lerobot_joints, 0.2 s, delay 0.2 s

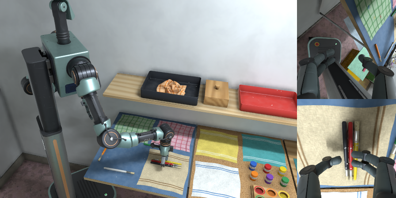R joints -1 36 84 37 -84 -52, 407 -465 808, 0 0 -100, 66 75 1, 21, tips 0 -19 129, 12 18 131, -12 18 131. L joints -48 -7 126 31 -74 80, 187 92 834, 14 -54 -83, 1 -84 55, 59, tips 0 39 146, 12 -38 146, -12 -38 146. Torso joints 810. Base. Camera -216 -1330 1975, 42 71 -56, 87 -49 2
{"right_j1.pos": -1.0, "right_j2.pos": 36.2, "right_j3.pos": 83.6, "right_j4.pos": 36.6, "right_j5.pos": -83.5, "right_j6.pos": -52.1, "right_grip.pos": 16, "right_thumb_x.pos": 0.0, "right_thumb_y.pos": -19.5, "right_thumb_z.pos": 129.4, "right_index_x.pos": 11.5, "right_index_y.pos": 18.4, "right_index_z.pos": 130.9, "right_middle_x.pos": -11.5, "right_middle_y.pos": 18.4, "right_middle_z.pos": 130.7, "left_j1.pos": -48.4, "left_j2.pos": -6.5, "left_j3.pos": 126.0, "left_j4.pos": 30.5, "left_j5.pos": -73.6, "left_j6.pos": 80.1, "left_grip.pos": 47, "left_thumb_x.pos": 0.0, "left_thumb_y.pos": 38.8, "left_thumb_z.pos": 145.6, "left_index_x.pos": 11.5, "left_index_y.pos": -37.7, "left_index_z.pos": 146.4, "left_middle_x.pos": -11.5, "left_middle_y.pos": -37.7, "left_middle_z.pos": 146.4, "t1.pos": 810.4, "forward.pos": 0.0, "left.pos": 0.0, "turn_left.pos": 0.0}

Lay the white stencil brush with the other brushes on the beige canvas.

{"right_j1.pos": -13.4, "right_j2.pos": 42.5, "right_j3.pos": 97.7, "right_j4.pos": 41.2, "right_j5.pos": -82.9, "right_j6.pos": -42.2, "right_grip.pos": 17, "right_thumb_x.pos": 0.0, "right_thumb_y.pos": -19.9, "right_thumb_z.pos": 129.5, "right_index_x.pos": 11.5, "right_index_y.pos": 18.2, "right_index_z.pos": 130.8, "right_middle_x.pos": -11.5, "right_middle_y.pos": 18.7, "right_middle_z.pos": 130.6, "left_j1.pos": -48.4, "left_j2.pos": -6.5, "left_j3.pos": 126.0, "left_j4.pos": 30.5, "left_j5.pos": -73.6, "left_j6.pos": 80.1, "left_grip.pos": 47, "left_thumb_x.pos": 0.0, "left_thumb_y.pos": 39.1, "left_thumb_z.pos": 145.6, "left_index_x.pos": 11.5, "left_index_y.pos": -38.0, "left_index_z.pos": 146.4, "left_middle_x.pos": -11.5, "left_middle_y.pos": -38.0, "left_middle_z.pos": 146.4, "t1.pos": 810.4, "forward.pos": -0.1, "left.pos": -0.2, "turn_left.pos": 0.0}
